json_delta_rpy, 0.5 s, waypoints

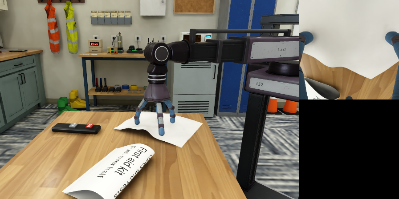R 642 -213 935, 3 4 -100, -39 92 3, 142, tips 0 -75 147, 65 38 147, -97 56 128. Camera 1148 289 1260, -65 -69 -31, -73 68 1

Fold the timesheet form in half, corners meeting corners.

{"arm": {"position": {"x": 0.0, "y": 0.0, "z": -19.1}, "thumb": {"thumb_x": 0.0, "thumb_y": 0.1, "thumb_z": 0.0}, "index": {"index_x": -0.1, "index_y": 0.0, "index_z": 0.1}, "middle": {"middle_x": 0.7, "middle_y": -0.4, "middle_z": 0.8}}}
